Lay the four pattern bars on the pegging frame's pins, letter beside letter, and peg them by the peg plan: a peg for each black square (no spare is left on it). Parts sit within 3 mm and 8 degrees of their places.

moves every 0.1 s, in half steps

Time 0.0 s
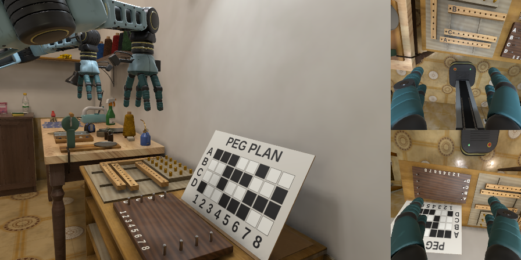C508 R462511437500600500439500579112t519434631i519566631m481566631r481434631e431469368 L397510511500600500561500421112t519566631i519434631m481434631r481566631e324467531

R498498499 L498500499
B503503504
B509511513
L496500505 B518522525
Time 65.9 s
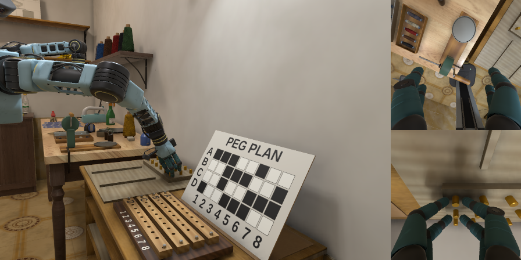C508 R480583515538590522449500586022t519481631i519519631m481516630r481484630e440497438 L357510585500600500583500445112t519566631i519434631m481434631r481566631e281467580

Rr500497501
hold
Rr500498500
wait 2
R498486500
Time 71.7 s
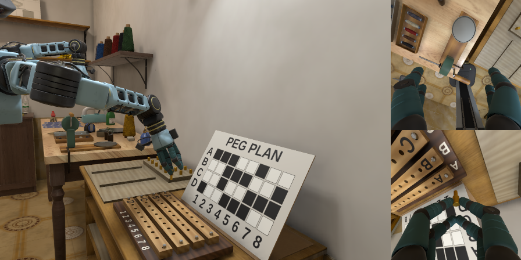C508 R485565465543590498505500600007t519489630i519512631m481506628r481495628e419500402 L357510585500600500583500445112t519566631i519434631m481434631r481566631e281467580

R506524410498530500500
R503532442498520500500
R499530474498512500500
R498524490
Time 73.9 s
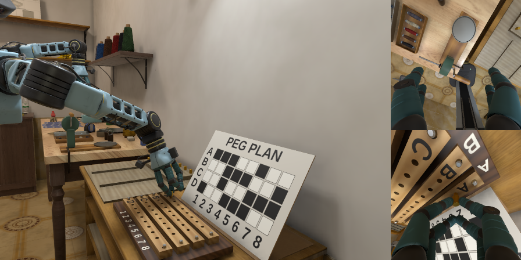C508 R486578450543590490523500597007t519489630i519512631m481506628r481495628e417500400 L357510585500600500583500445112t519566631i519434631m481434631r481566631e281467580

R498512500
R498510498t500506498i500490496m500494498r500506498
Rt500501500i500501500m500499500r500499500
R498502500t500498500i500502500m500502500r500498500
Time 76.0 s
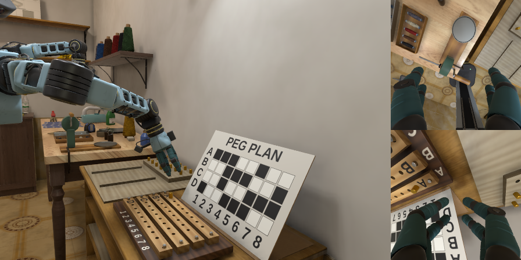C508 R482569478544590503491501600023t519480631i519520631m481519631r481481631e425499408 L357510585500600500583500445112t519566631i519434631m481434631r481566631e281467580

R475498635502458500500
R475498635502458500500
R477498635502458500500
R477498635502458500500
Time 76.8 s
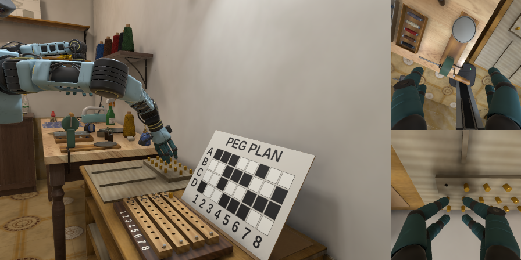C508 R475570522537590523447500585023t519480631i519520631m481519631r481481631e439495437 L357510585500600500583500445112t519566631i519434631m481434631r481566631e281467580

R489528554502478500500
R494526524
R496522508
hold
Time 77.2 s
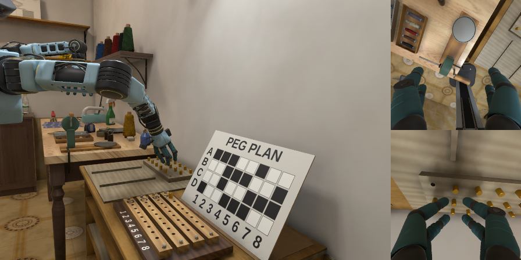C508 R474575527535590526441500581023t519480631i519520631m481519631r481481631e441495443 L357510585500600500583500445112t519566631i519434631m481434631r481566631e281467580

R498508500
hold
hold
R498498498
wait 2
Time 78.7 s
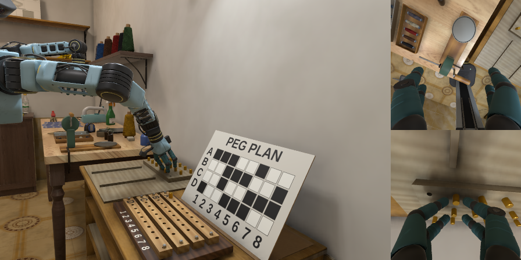C508 R474582526535590526441500581023t519480631i519520631m481519631r481481631e441498445 L357510585500600500583500445112t519566631i519434631m481434631r481566631e281467580

hold
Rt500504500i500496500m500496500r500505500
hold
Rt500504500i500496500m500495500
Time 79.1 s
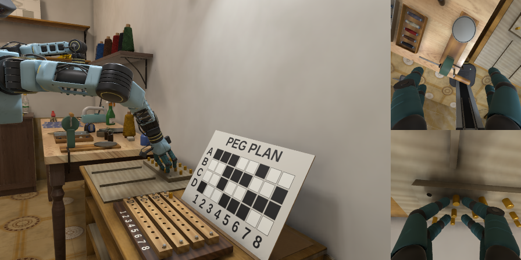C508 R474582526535590526441500581018t519483631i519518631m481517631r481484631e441498445 L357510585500600500583500445112t519566631i519434631m481434631r481566631e281467580

Rt500504500i500496500m500495500r500505500
Rt500504500i500496500m500496500r500505500
Rt500504500i500496500m500495500
Rt500504500i500496500m500497500r500503500
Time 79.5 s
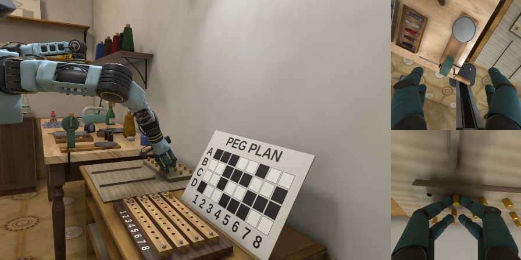C508 R474582526535590526441500581011t519487631i519514631m481512631r481488631e441498445 L357510585500600500583500445112t519566631i519434631m481434631r481566631e281467580

Rt500502499i500496498m500496498r500504498
Rt500506497i500489495m500490495r500510495
Rt500511495i500482492m500484492r500516492
Rt500511495i500482492m500486493r500514493
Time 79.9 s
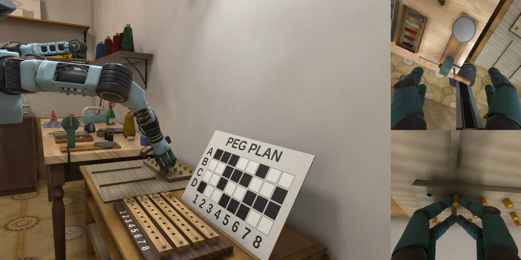C508 R474582526535590526441500581008t519488630i519512630m481506628r481494629e441498445 L357510585500600500583500445112t519566631i519434631m481434631r481566631e281467580

Rt500512495i500482492m500487494r500513494
hold
hold
R498488498
R496476498
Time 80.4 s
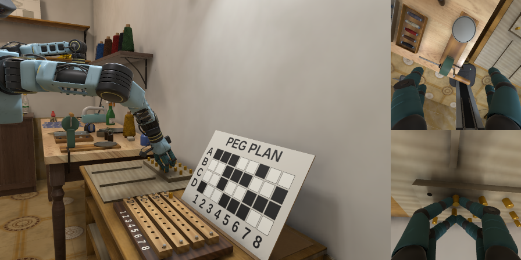C508 R474582526535590526441500581007t519489630i519512630m481506629r481495629e441498445 L357510585500600500583500445112t519566631i519434631m481434631r481566631e281467580

R496458500
R498444498
R502430480500510498500
R505424456500520500500
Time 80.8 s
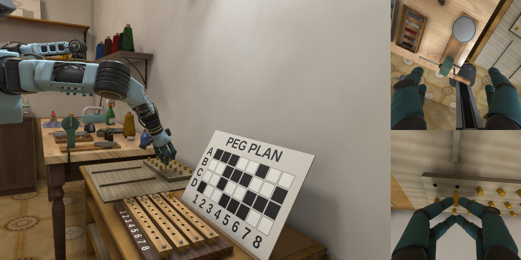C508 R474573525536590525443500582007t519489630i519512630m481506629r481495629e440496441 L357510585500600500583500445112t519566631i519434631m481434631r481566631e281467580

R512434424500530500500
R518452396500534500500
R521476378500538500500
R523488369500538500500
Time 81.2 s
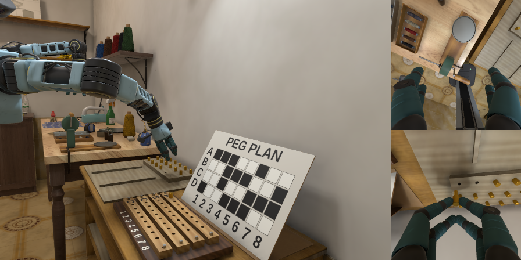C508 R477565508540590518460499591007t519489630i519512630m481506629r481495629e437495428 L357510585500600500583500445112t519566631i519434631m481434631r481566631e281467580

R523496367498540500500
R521498366498538500500e452516419
R521498366498538500500e450520425
R523500365500538500500
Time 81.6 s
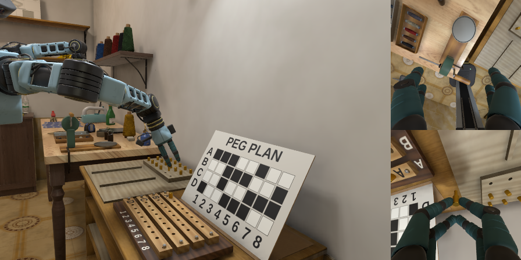C508 R482565486543590509480500598007t519489630i519512630m481506629r481495629e429498414 L357510585500600500583500445112t519566631i519434631m481434631r481566631e281467580

R523500365500540500500
R523500365498540500500
R523500365498540500500
R521502368498538500500e449512453
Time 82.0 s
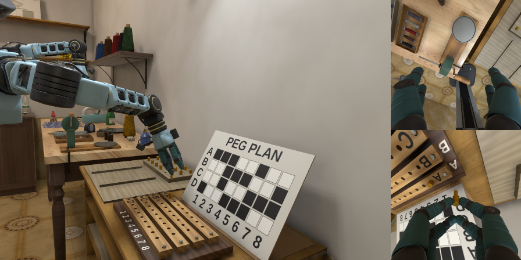C508 R486565463543590499502500600007t519489630i519512630m481506629r481495629e420500403 L357510585500600500583500445112t519566631i519434631m481434631r481566631e281467580

R521506374498536500500e453514461
R518512388500532498500
R512522418500526498500
R507528448498518498500
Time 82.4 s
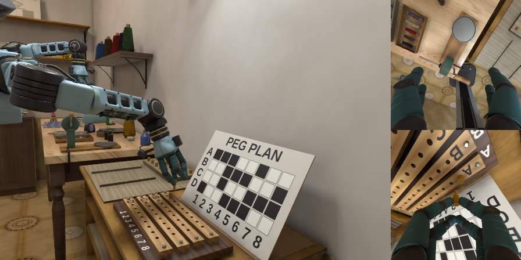C508 R489568446543590492520499598007t519489630i519512630m481506629r481495629e413502397 L357510585500600500583500445112t519566631i519434631m481434631r481566631e281467580

R502528476498510500500
R500522492
R498514498
R498508498
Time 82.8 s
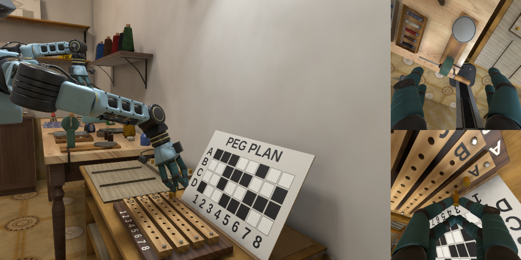C508 R490572444542590490523500597007t519489630i519512630m481506629r481495629e413502397 L357510585500600500583500445112t519566631i519434631m481434631r481566631e281467580

hold
hold
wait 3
R498500500
R498504500
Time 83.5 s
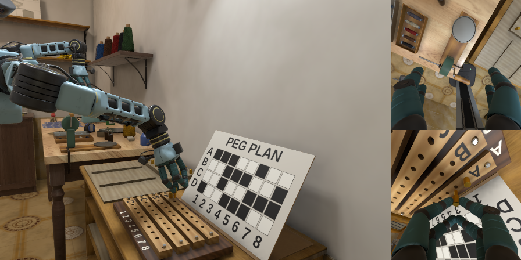C508 R490572444543590490523500597007t519489630i519512630m481506629r481495629e414502397 L357510585500600500583500445112t519566631i519434631m481434631r481566631e281467580

R498508500
R498510500
R496510500
R496510500
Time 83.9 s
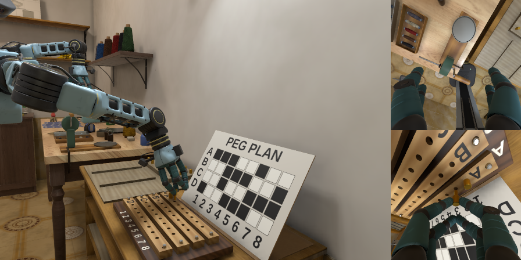C508 R490574444543590490523500597007t519489630i519512630m481506629r481495629e414502398 L357510585500600500583500445112t519566631i519434631m481434631r481566631e281467580

R496510500
R498510500
R498510500
R498510498
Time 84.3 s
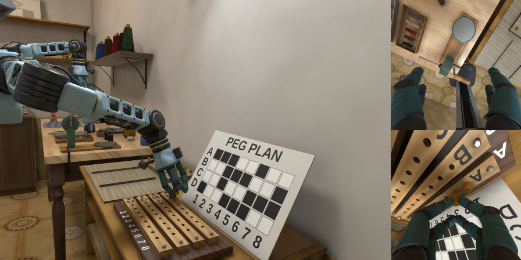C508 R490576444543590490523500597007t519489630i519512630m481506629r481495629e415502398 L357510585500600500583500445112t519566631i519434631m481434631r481566631e281467580

R498510498
R498510498
R498510500
R498510500
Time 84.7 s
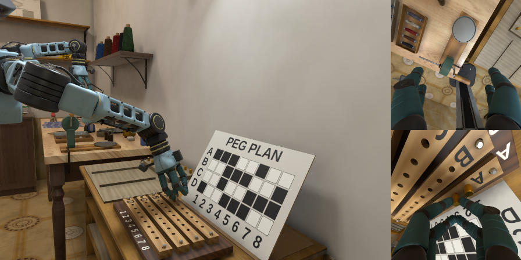C508 R490578444543590490523500597007t519489630i519512630m481506629r481495629e415502399 L357510585500600500583500445112t519566631i519434631m481434631r481566631e281467580

R498508500t500505498i500491496m500493497r500507497
Rt500501500i500501500m500500501r500499500
Rt500498500i500502500m500502500r500498500
Rt500496500i500504500m500504500r500496500
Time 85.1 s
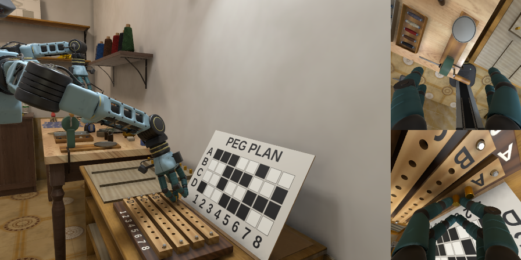C508 R490579444543590490523500597010t519488631i519514631m481507630r481493629e416502399 L356510585500600500583500445112t519566631i519434631m481434631r481566631e281467580

Rt500493500i500506500m500509500r500491500
Rt500493500i500506500m500510501r500490501
Rt500496500i500503500m500509501
Rr500495501
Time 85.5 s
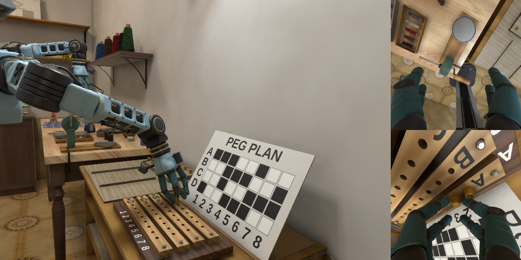C508 R490579444543590490523500597023t519480630i519520631m481516630r481484630e416502399 L357510585500600500583500445112t519566631i519434631m481434631r481566631e281467580

Rm500503501r500497501
Rt500500501m500502501
Rr500498501
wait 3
R496478500
R496458506500496500500
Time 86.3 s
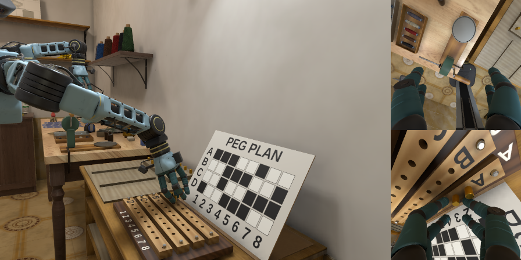C508 R490579444543590490523500597023t519480631i519520631m481520631r481480631e416502399 L357510585500600500583500445112t519566631i519434631m481434631r481566631e281467580

R489442534500486500500e494506496
R479440570500476500500
R472454605500466500500
R469474627500462500500
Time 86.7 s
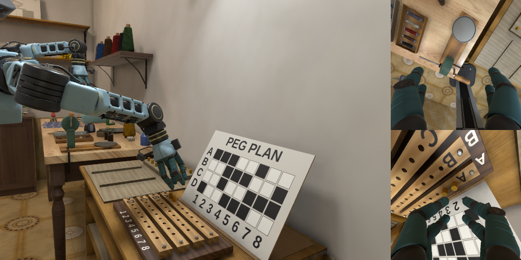C508 R487570453543590495512500599023t519480631i519520631m481520631r481480631e416502399 L356510585500600500583500445112t519566631i519434631m481434631r481566631e281467580

R467488637500460500500
R465496641500460500500
R463498639502460500500
R463498639502460500500
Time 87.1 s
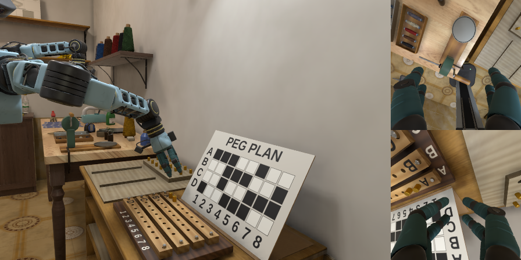C508 R482569476544590504489501599023t519480631i519520631m481520631r481480631e425499408 L357510585500600500583500445112t519566631i519434631m481434631r481566631e281467580

R463498639502460500500
R463496641502460500500
R463498641502458500500
R465498641502458500500
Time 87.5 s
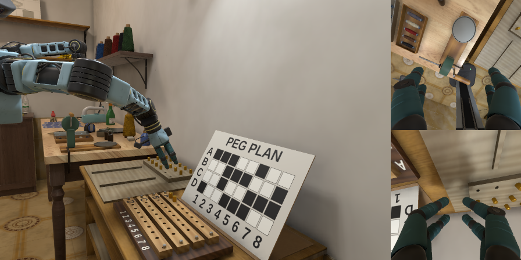C508 R477569500541590514467500594023t519480631i519520631m481520631r481480631e434496421 L357510585500600500583500445112t519566631i519434631m481434631r481566631e281467580

R465498641500458500500
R465498639502460500500e532480609 Le502502500
R465504635502462500500
R469510625502464500500
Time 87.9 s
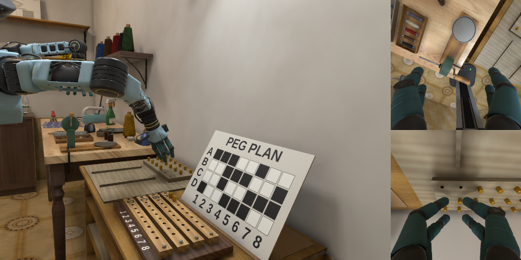C508 R471569524537590523446500584023t519480631i519520631m481520631r481480631e440494439 L357510585500600500583500445112t519566631i519434631m481434631r481566631e281467580

R474520597502470500500
R481528564502476500500
R489528534
R496524512
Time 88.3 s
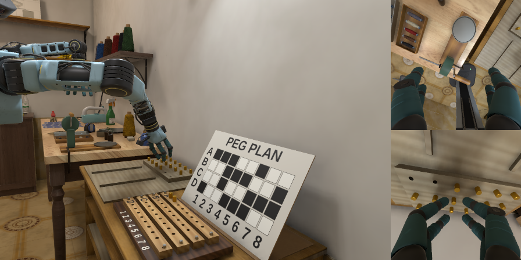C508 R467574537532590529434500575023t519480631i519520631m481520631r481480631e441494451 L357510585500600500583500445112t519566631i519434631m481434631r481566631e281467580

R498516502
R500510500500498500500
hold
hold
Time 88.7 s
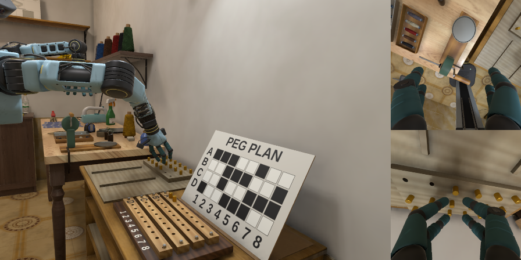C508 R468576538532590529433500574023t519480631i519520631m481520631r481480631e441495452 L357510585500600500583500445112t519566631i519434631m481434631r481566631e281467580

R498498498
hold
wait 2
R498508498
R496520496
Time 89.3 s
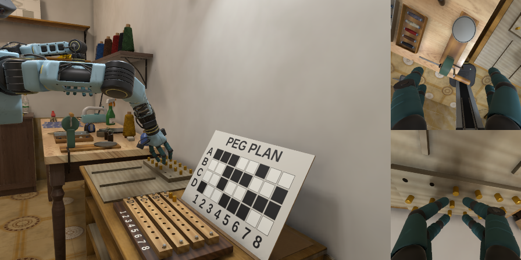C508 R468577538532590529433500574023t519480631i519520631m481520631r481480631e441495452 L356510585500600500583500445112t519566631i519434631m481434631r481566631e281467580

R496528496
R496528498
R498522498
R498516500
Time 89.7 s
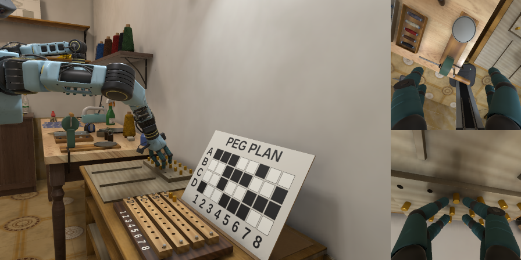C508 R468581537532590529433500574023t519480631i519520631m481520631r481480631e441497453 L357510585500600500583500445112t519566631i519434631m481434631r481566631e281467580

hold
hold
hold
Rt500506500i500496501m500495500r500505500
hold
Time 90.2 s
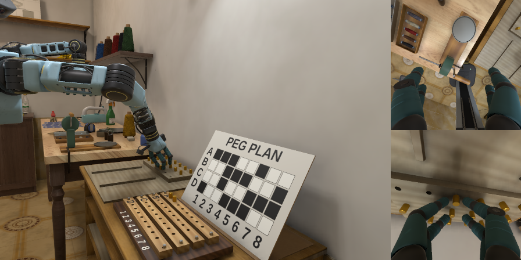C508 R467582537532590529433500574021t519481631i519519631m481519631r481481631e441497454 L357510585500600500583500445112t519566631i519434631m481434631r481566631e281467580

Rt500506500i500496501m500495500r500505500
Rt500506500i500494500m500495500r500505500
Ri500494500m500495500r500505500
Rt500503498i500495498m500496498r500505498
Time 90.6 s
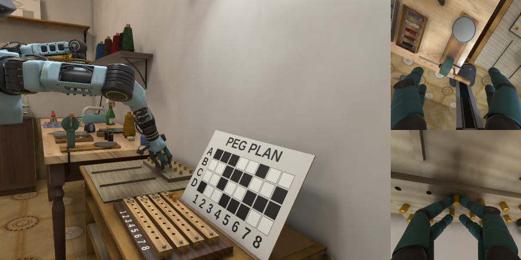C508 R467582537532590529433500574010t519488632i519514632m481513631r481487631e441497453 L357510585500600500583500445112t519566631i519434631m481434631r481566631e281467580

Rt500507497i500488495m500490496r500510496
Rt500511495i500483492m500486493r500514493
Rt500511495i500483492m500487494r500513494
Rt500511495i500482492m500489495r500511495
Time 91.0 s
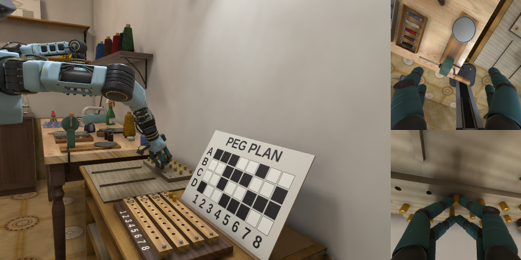C508 R468582537532590529433500574007t519489631i519513631m481506628r481494628e441497453 L357510585500600500583500445112t519566631i519434631m481434631r481566631e281467580

Rm500490495r500510495
hold
Ri500482491
hold
hold
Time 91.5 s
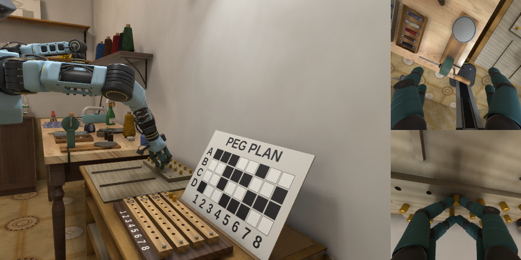C508 R467582537532590529433500574007t519489631i519513631m481506628r481494628e441497453 L357510585500600500583500445112t519566631i519434631m481434631r481566631e281467580

R498488498
R496474498
R496456498t500511495m500489495
R498440496500504498500
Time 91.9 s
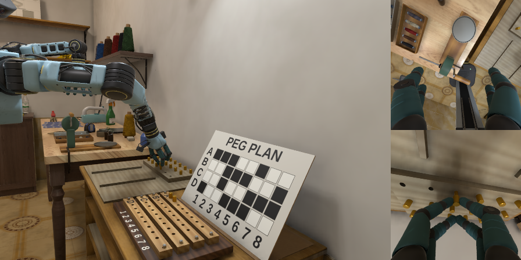C508 R467578537532590529433500574007t519489631i519513631m481506628r481494628e441496452 L357510585500600500583500445112t519566631i519434631m481434631r481566631e281467580

R505426474500512498500r500511494e497476468
R511422446500522500500e497478448
R520436412500530500500e490486422
R526458385500534500500e484500406
